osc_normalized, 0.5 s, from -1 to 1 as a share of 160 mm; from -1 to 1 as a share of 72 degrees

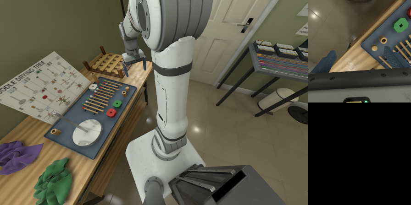R 500 -29 240, 0 0 -100, -1 100 0, 110. Base. Camera -13 119 673, 48 -26 -84, -47 -88 0

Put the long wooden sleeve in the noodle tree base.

[0.000, 0.000, 0.000, 0.000, 0.000, 0.000, -1.00, -0.014, -0.034, 0.206]
